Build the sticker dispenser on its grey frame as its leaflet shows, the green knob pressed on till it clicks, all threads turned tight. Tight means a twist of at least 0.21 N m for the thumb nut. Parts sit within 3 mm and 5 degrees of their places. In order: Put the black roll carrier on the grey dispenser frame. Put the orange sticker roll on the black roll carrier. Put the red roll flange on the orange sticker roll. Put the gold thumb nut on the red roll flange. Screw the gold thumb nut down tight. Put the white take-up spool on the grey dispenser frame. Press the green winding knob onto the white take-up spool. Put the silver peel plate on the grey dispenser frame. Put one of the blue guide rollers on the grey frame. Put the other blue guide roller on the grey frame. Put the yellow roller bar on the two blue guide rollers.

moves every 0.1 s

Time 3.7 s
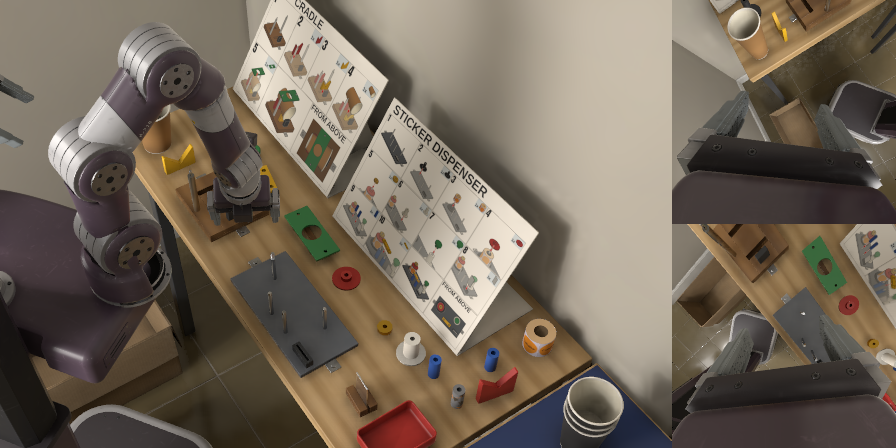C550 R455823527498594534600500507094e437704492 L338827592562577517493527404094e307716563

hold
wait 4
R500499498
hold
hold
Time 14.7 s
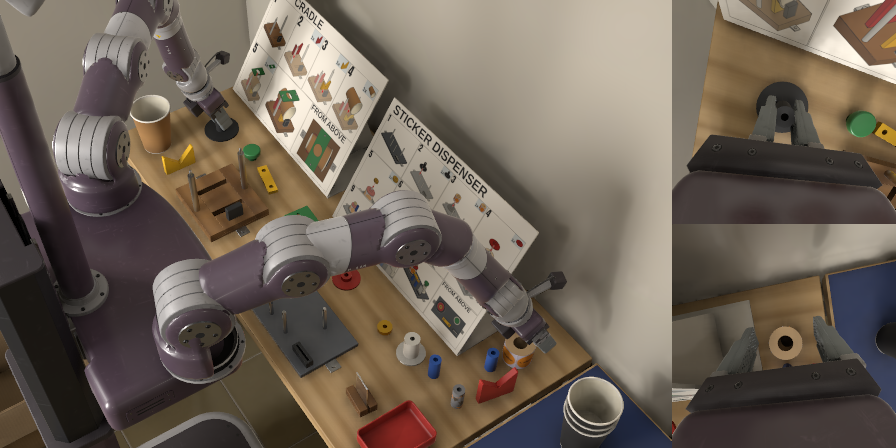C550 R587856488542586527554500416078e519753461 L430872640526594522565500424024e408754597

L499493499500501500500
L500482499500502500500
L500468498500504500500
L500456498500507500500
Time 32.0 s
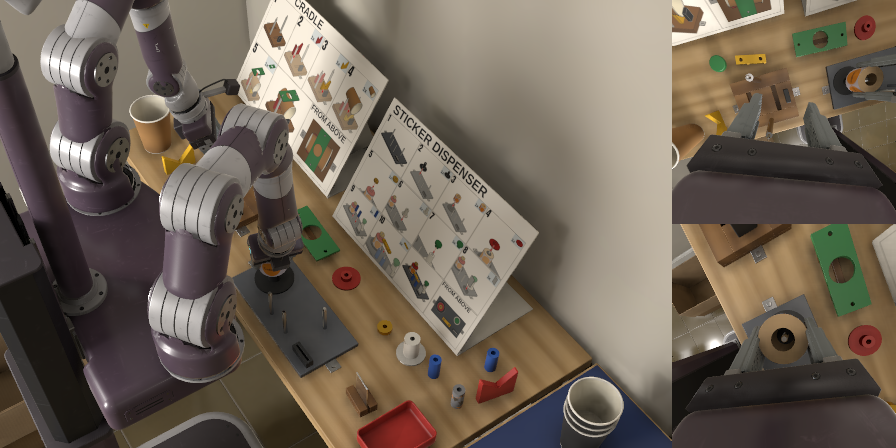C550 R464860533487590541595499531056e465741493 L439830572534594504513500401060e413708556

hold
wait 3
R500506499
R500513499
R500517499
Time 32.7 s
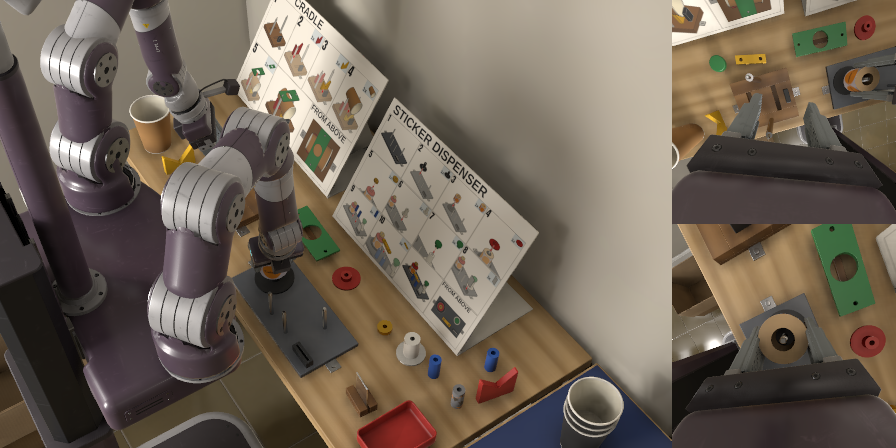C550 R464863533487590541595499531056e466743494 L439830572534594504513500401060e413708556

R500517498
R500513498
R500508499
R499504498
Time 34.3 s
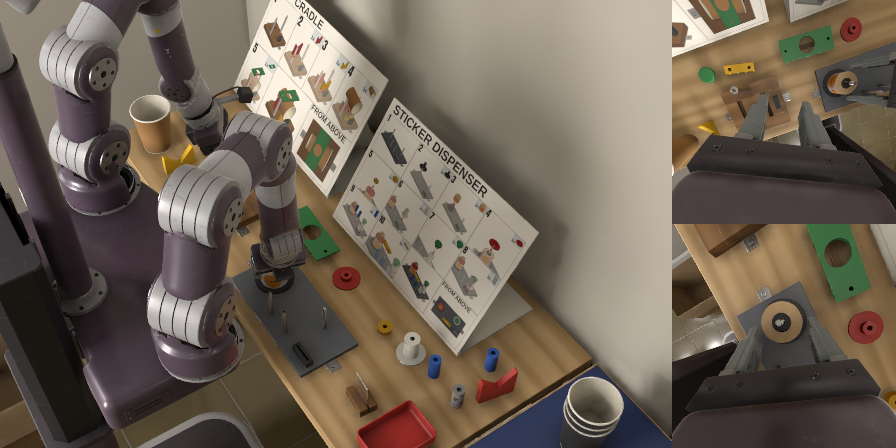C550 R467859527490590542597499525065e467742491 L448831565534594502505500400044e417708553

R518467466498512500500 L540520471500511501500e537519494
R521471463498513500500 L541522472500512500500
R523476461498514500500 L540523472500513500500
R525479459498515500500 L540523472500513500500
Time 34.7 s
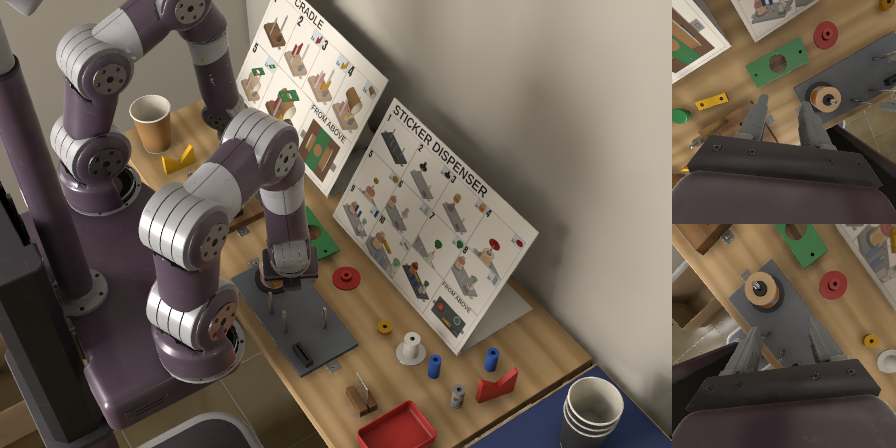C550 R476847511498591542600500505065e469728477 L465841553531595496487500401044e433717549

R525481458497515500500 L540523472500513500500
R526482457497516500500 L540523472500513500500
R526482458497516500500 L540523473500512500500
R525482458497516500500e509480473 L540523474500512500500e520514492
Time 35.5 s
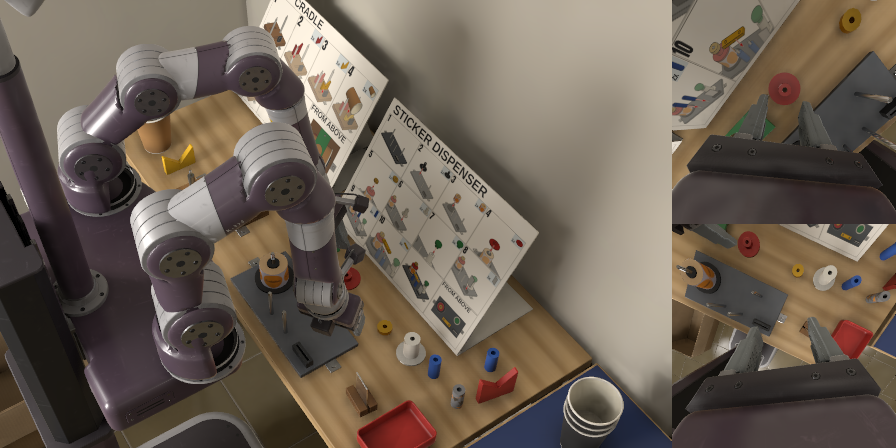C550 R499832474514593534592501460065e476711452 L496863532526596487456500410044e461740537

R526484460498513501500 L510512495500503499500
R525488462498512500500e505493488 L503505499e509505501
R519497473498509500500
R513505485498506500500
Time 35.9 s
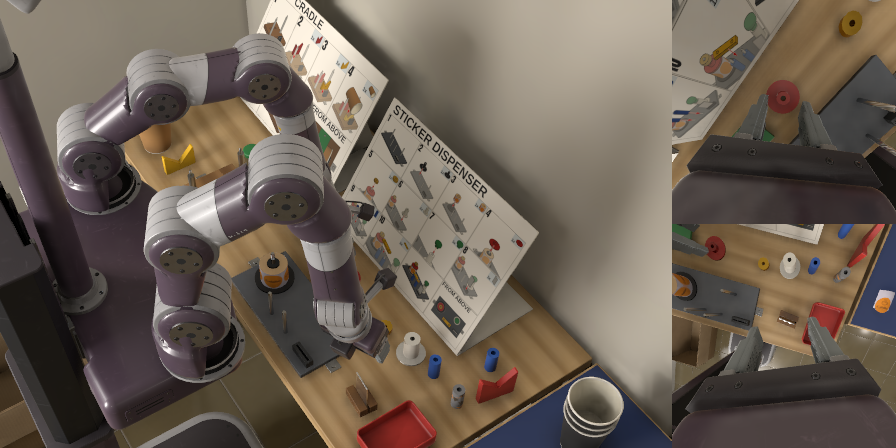C550 R509829460518594530585501447065e480707442 L498866531526596486454500411044e465743536

R507505493
R502501498
hold
hold
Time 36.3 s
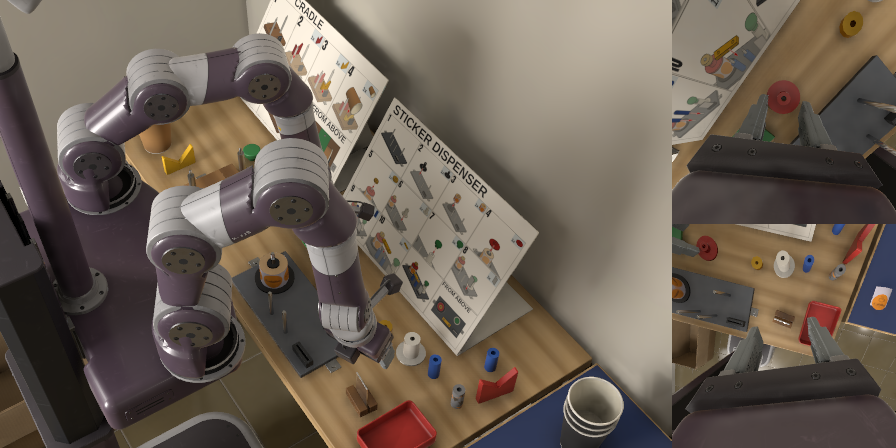C550 R510830459518594529584500446065e482709442 L498865532526596486454500411044e465743536

hold
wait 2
R499499501
hold
hold
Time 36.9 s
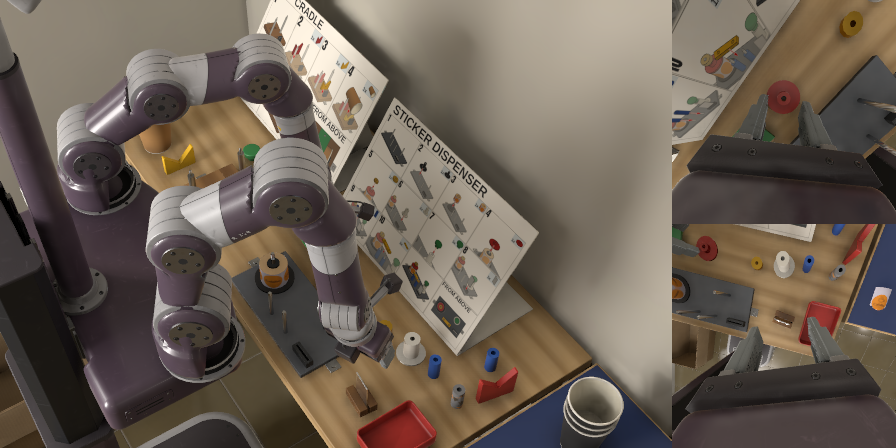C550 R510830460519594529584500446065e482709442 L498865532526596486454500411044e465743536

hold
L501508498
L504518497
L505520497
L504517498
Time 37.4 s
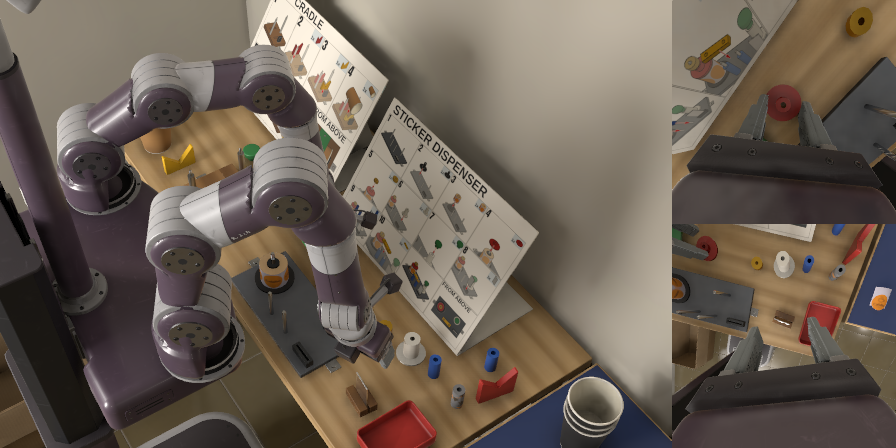C550 R510830460519594529584500446065e482709442 L500872531526596486454500411044e467749535

L502510499
L500504499
hold
hold
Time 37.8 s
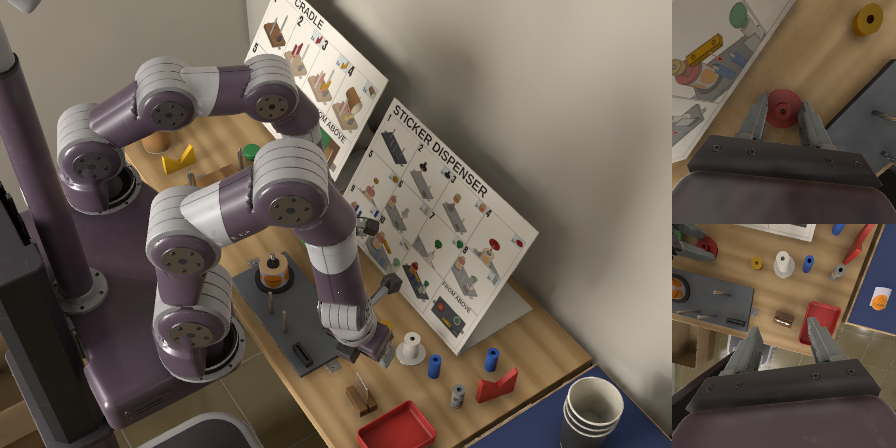C550 R510830460519594529584500446065e482709442 L500875530526596486454500411044e467752535

R499499500
hold
L499499500500500499460
L499499500500500500460
L499499500500500500471
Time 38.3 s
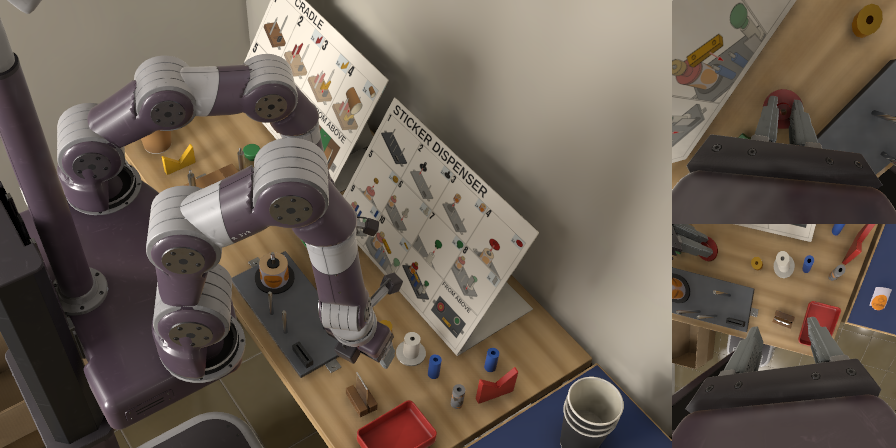C550 R510830460518594529584500446065e482709442 L501875530526596486455500411020e467752535

hold
L498497500
L497488500
L495478500500499500500
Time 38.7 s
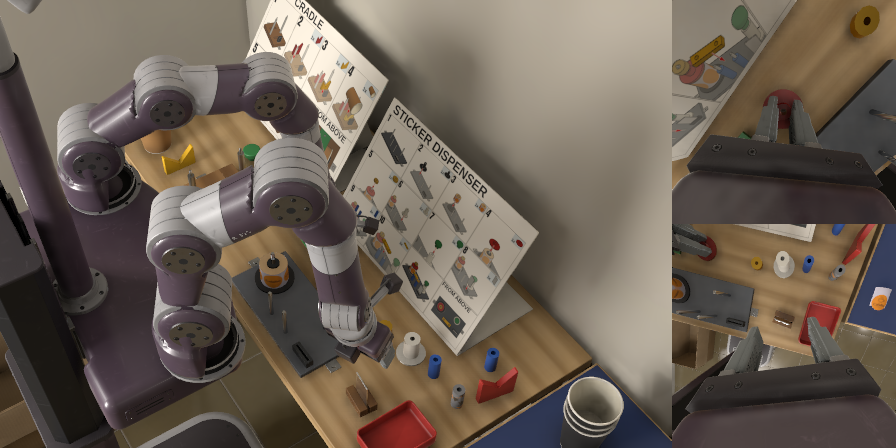C550 R510830460518594529584500446065e482709442 L500873530526596487455500411020e467750535

L487469500500498500500
L477464499500497500500
L467465498500496500500
L459469498500496501500
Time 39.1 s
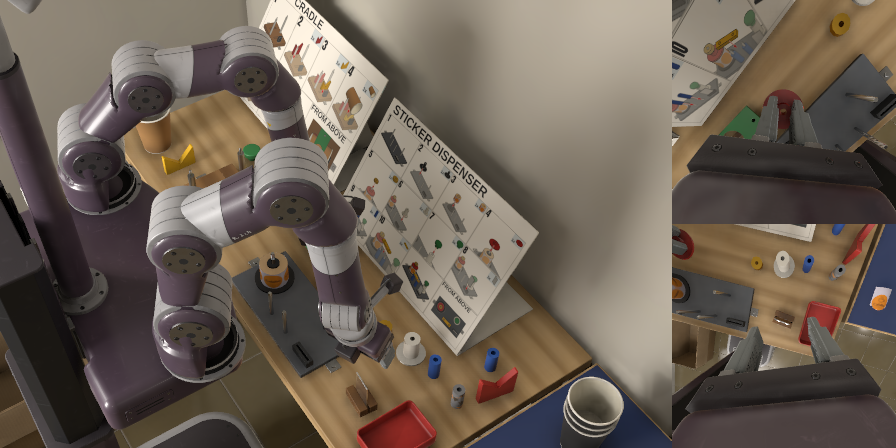C550 R510830460518594529584500446065e482709442 L492858530528595488459501409020e458736534

L456473498500496501500
L454476498500496501500
Re499500500 L454481498499496501500e472478499
L457486498499497501500e477483500
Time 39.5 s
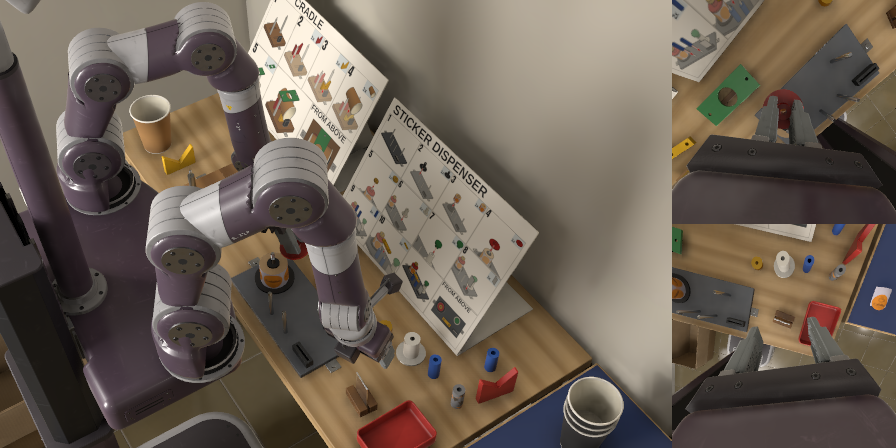C550 R510830460518594529584500446065e482709442 L473848529528595490464501407020e444724533

L469498499500498501500
L483509500
L493509500
L497504500
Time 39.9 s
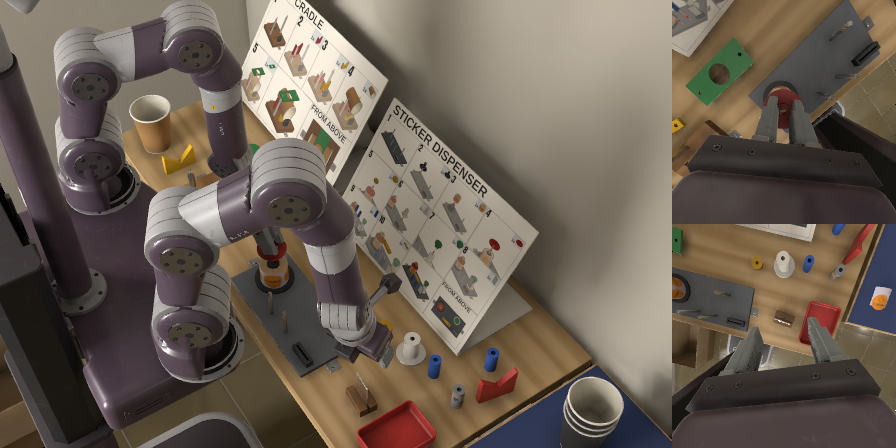C550 R510830460519594529584500446065e482709442 L465849529528596490466500406020e440725533

L499501500
hold
hold
hold
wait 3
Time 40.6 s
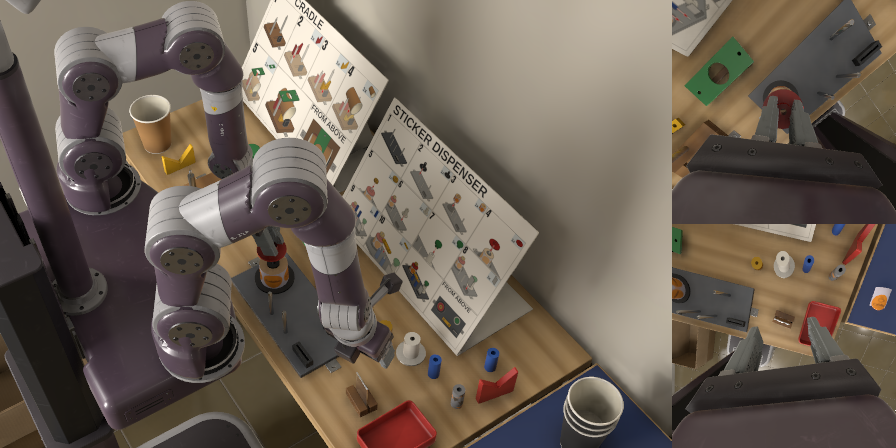C550 R510830460519594529584500446065e482709442 L465849529527596490466500406020e440725533

L499501500
L499503500499499500500
L499504500
L500505500
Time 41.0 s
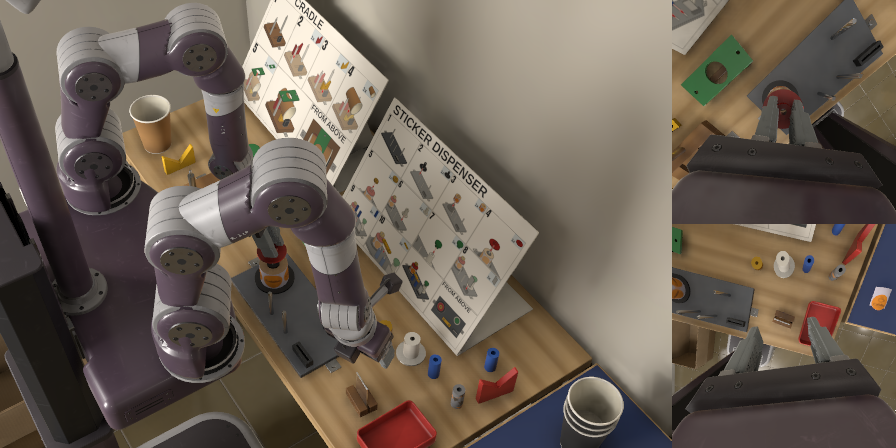C550 R510830460519594529584500446065e482709442 L465851529527596490467499406020e441727533

L500505500
L499505500
L499504500
L499504500500500499500
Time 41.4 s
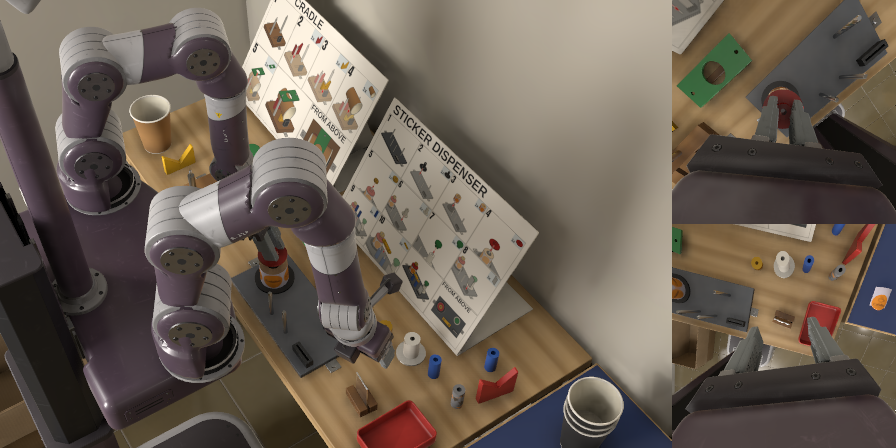C550 R510830460519594529584500446065e482709442 L465854529528596490467499406020e442729534

L499505500
L499505500
L499505500
L499505500
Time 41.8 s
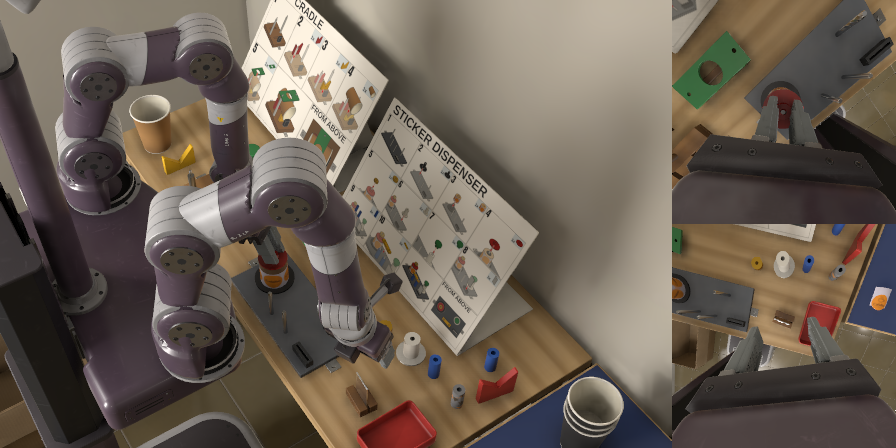C550 R510830460519594529584500446065e482709442 L465856529528595490467500406020e443731534

L499505500
L499499500
hold
hold
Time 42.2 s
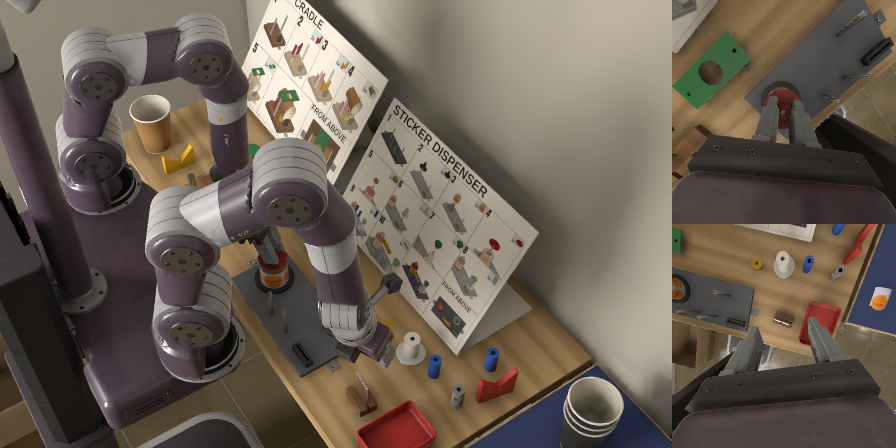C550 R510830460518594529584500446065e482709442 L465856529528595490467500406020e443732534

hold
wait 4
L499500501500500501500
L500501501
L500503500
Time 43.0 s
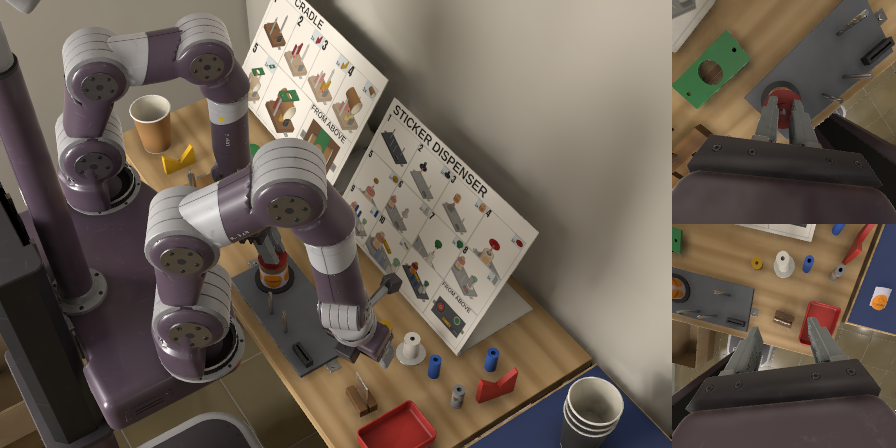C550 R510830460519594529584500446065e482709442 L465856529527596490467499406020e444732534

L499504500
L498504500
L498504500
L499504500
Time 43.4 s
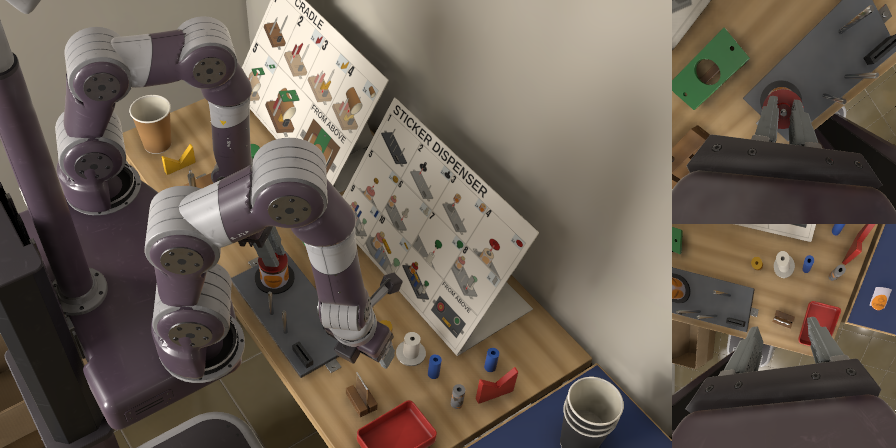C550 R510830460519594529584500446065e482709442 L465858529527596490467499406020e444734534

L500504500
L499503500
hold
hold
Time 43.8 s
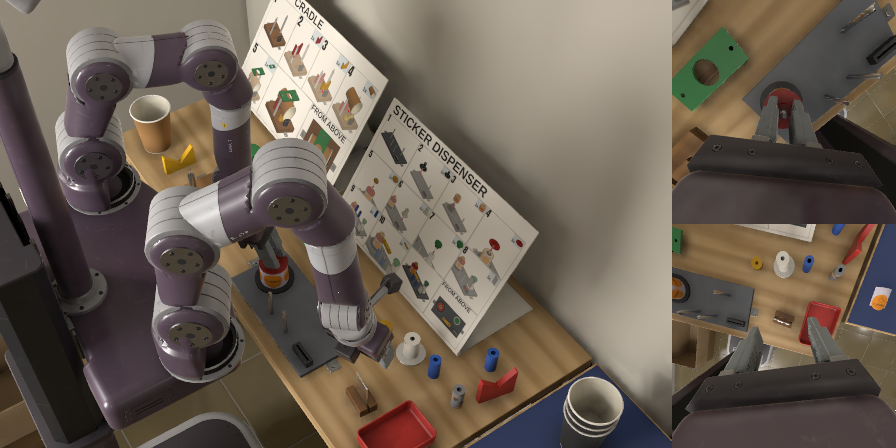C550 R510830460519594529584500446065e482709442 L465860529527596490467499406020e445735534

L499500500500500500516
hold
L499500500
hold
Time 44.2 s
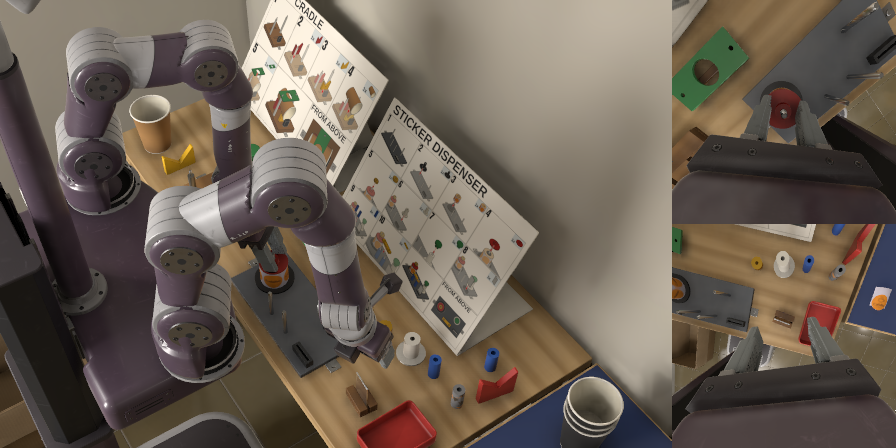C550 R510830460519594529584500446065e482709442 L465860529527596490467500406036e445735534

R499498501500498500500 L498496501
R498495505499495500500 L495486502
R498496510498491501500 L491475505500498500516
R499503516497486502500 L486466513500495499500
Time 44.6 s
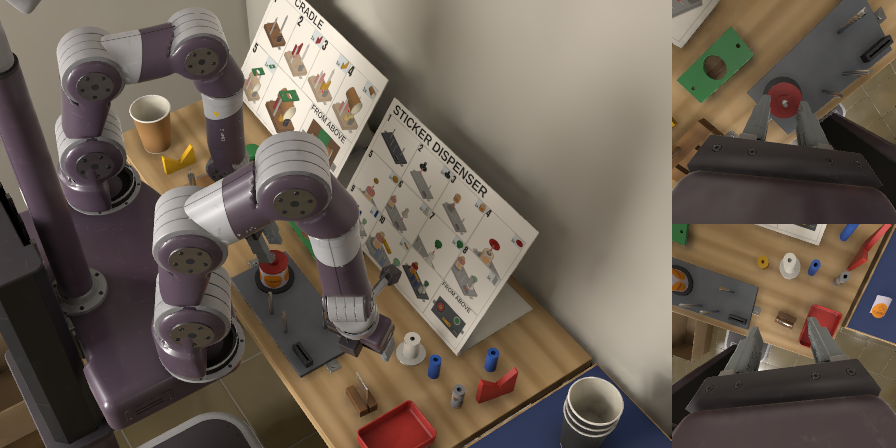C550 R510829462516595528588500452065e483707444 L463854530528596490468500405038e441729535

R501510519497483501500 L484465523500493499500
R503512520497482501500 L483471534500492500500
R503512518497482501487 L482480542500491500500
R502513517497482501500 L483489547500490500500
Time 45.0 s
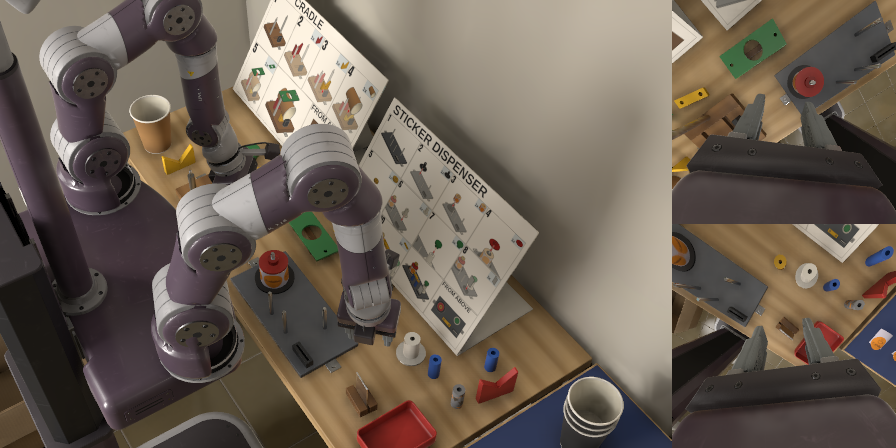C550 R511834470506596526597500477051e491711451 L456841544530595493479500402052e431718543

R502512516497483500500 L484496549500489500500
R502512516497483500500 L484498551500488500500
R502511515497482500500 L484499551501488500500
R502511514497482499500 L484500551501489500500
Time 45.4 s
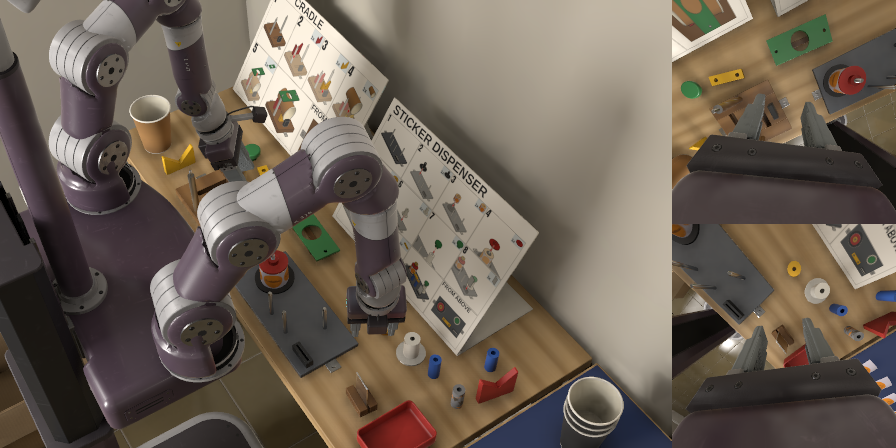C550 R513841478498598521600500507052e497716459 L449840568532595498497499400052e424717558

R502511513497482499500 L484499551501489500500
R503511513496483499500 L485499551501488500500
R503511513496483499500 L485499551501488500500
R503511514497483499500 L484499551501488500500
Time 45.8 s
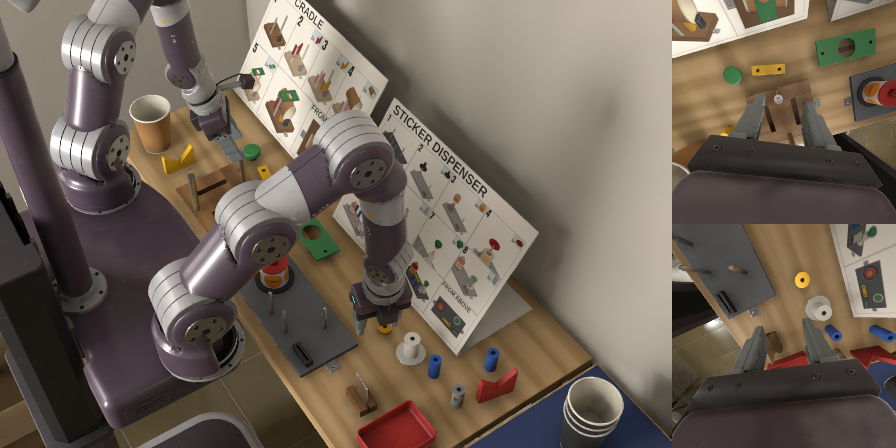C550 R514846484495599514594500534052e501721468 L443840589532595503514498401052e418718571

R503511514497483498500 L484499551502488499500
R504512514497482498500 L485499551502489499500
R504512513498482498500 L488504546501489500500
R504512513498482498500 L495517536501490500500
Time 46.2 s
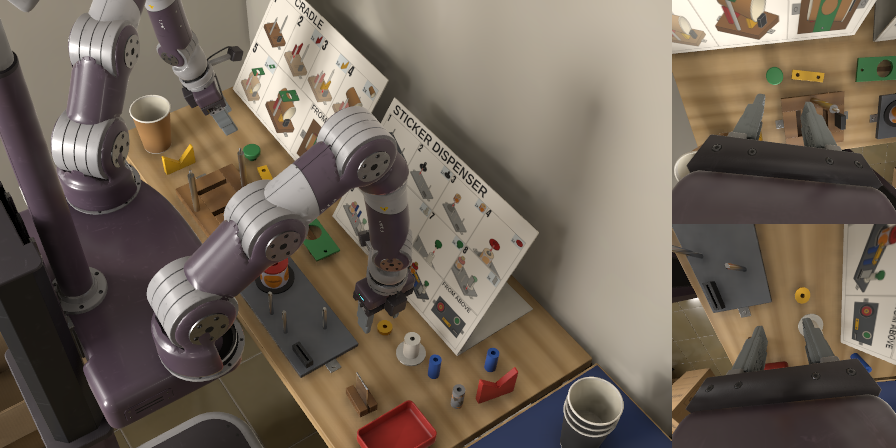C550 R516852491494600508582500558052e503727475 L438842610532594509530499405052e412721580

R505513514497482497500 L503530525501490500500
R505514515497483497500 L510537515501491500500
R505515515498483497500 L512538509501492499500
R504517514498483497500 L510531505502495499500
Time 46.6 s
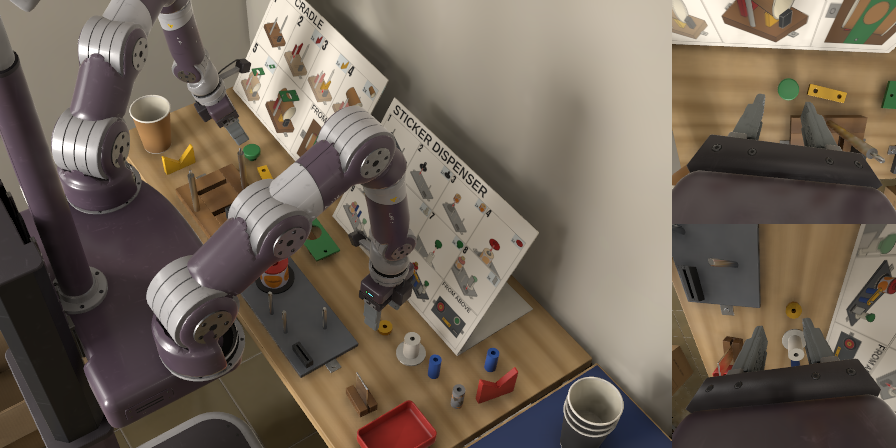C550 R518858498497600502564500577052e503734483 L442859616531594513541499409052e416736588

R503518512499484497500 L507520503502497500500
R502517508499487498500 L503508501
R502514504500491498500
R501507501
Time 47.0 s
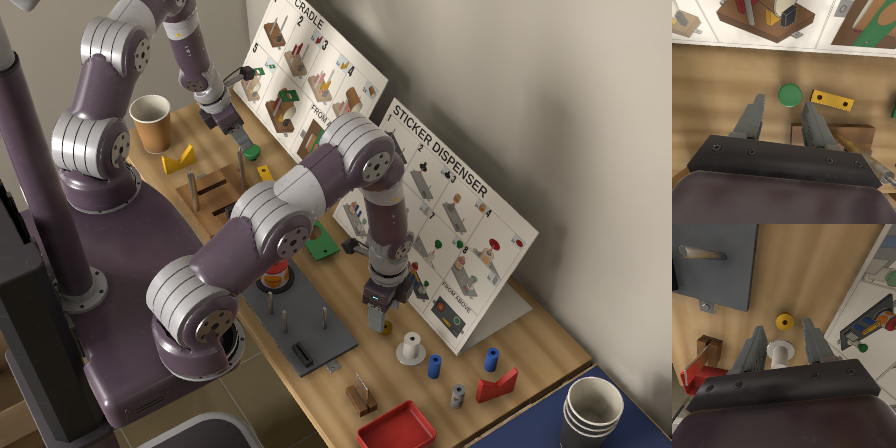C550 R519865502500600500550500587052e503741488 L443862617531594515543500410052e418741588

R500502500
R500500499500500500500
hold
hold
hold
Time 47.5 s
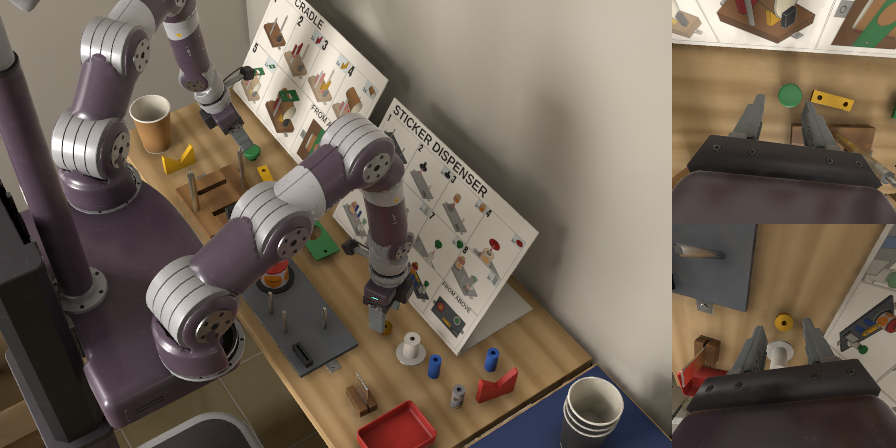C550 R519866502500600500550500587052e503742488 L443862617531594515543500410052e418742588

hold
L500499498
R499500498 L501498497
hold
R500499498
L499499499
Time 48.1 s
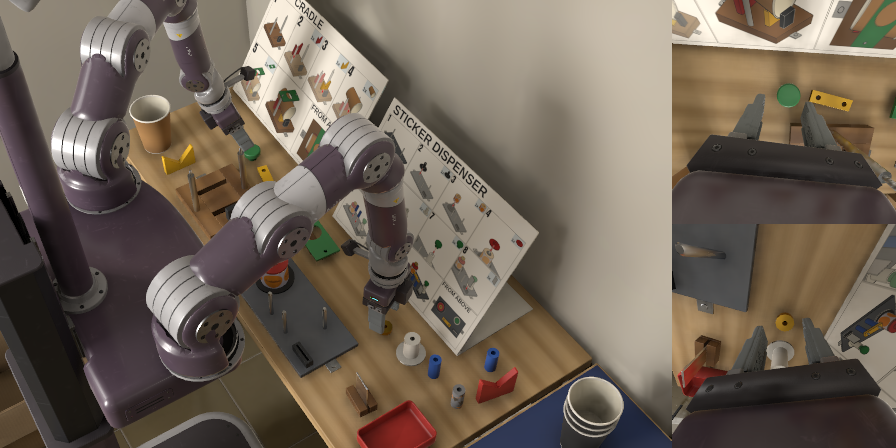C550 R519866501500600500550500587052e503742488 L444862616531594515543500410052e418741588

hold
R500503499
R501512498
R501519497
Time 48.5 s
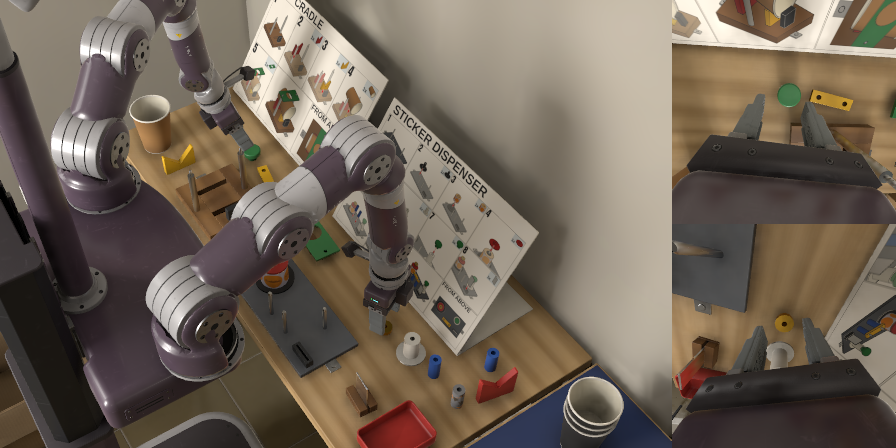C550 R519868501500600500550500587052e504744489 L443862617531594515543500410052e418741588

R501520498
R500516499
R500509499
hold
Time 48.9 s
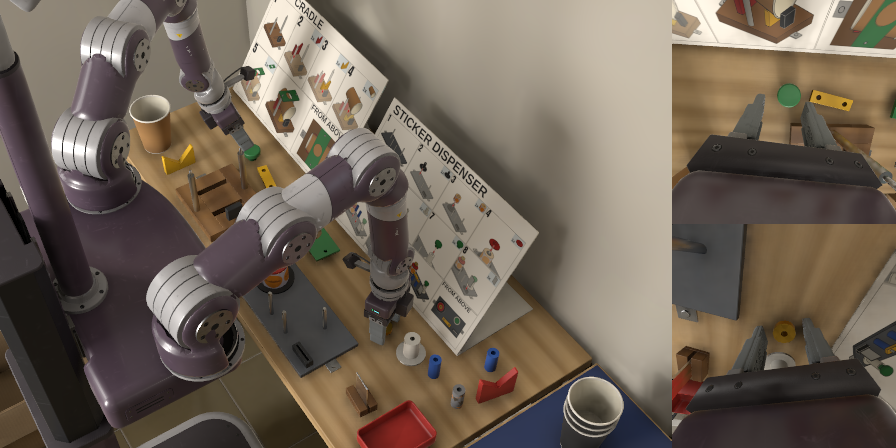C550 R520875501500600500550500587052e505751490 L443862617531594515543500410052e418741588

R500500499
hold
hold
R499499499500500500460
R499499499500500500460
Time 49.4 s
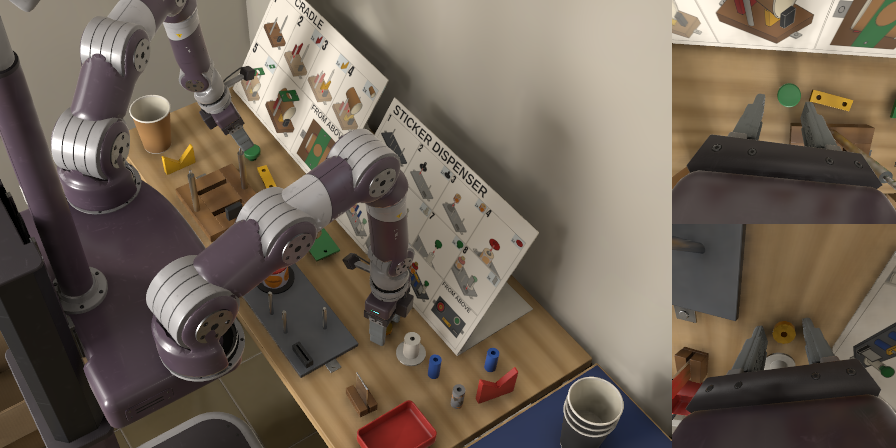C550 R520876501500600500550500587046e505751490 L443862617531594515543500410052e418741588

R500499499500500500460
R500499499500500500490
R500499499500500500490
R498492499500497500490
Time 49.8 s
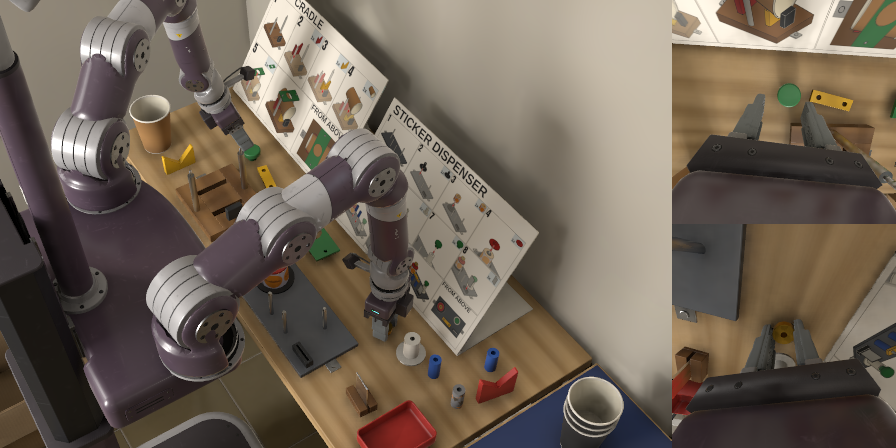C550 R520876501500600500550500587029e505751490 L443862617531594515543500410052e418741588

R497484500500494500500
R492480503500490500500
R486480506500486500500
R482482508500483500500
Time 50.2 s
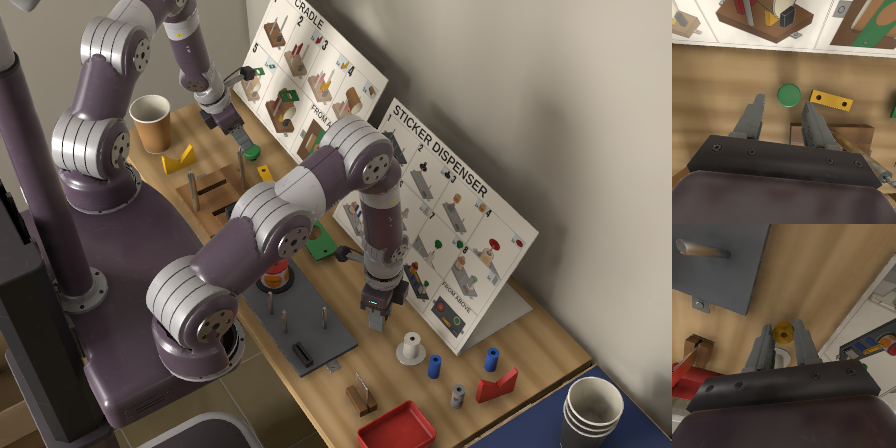C550 R516868503500600500536500593029e502744491 L443862616531594515543500410052e418741588

R481485509500482501500
R481487510501482501500
R481489509501482501500
R481490508500482500500
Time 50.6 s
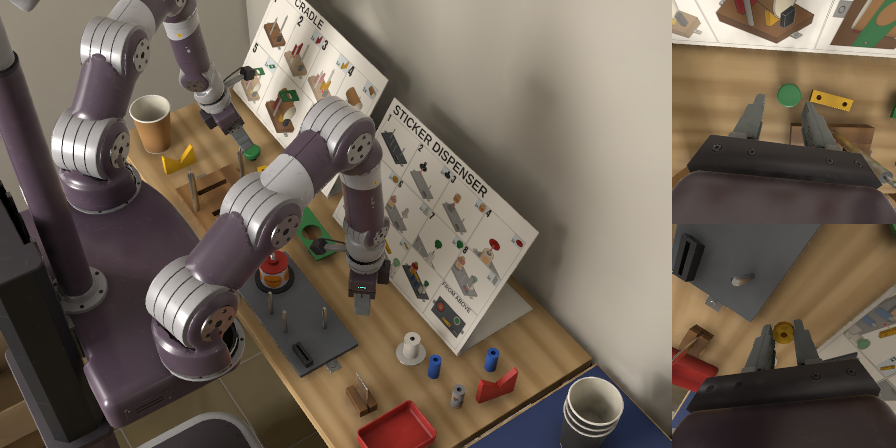C550 R508862507500600500509500600029e495738494 L443862617531594515543500410052e418741588

R482491509500482500500
R482491509500482501500
R483492508500482501500
R483492508500482500500
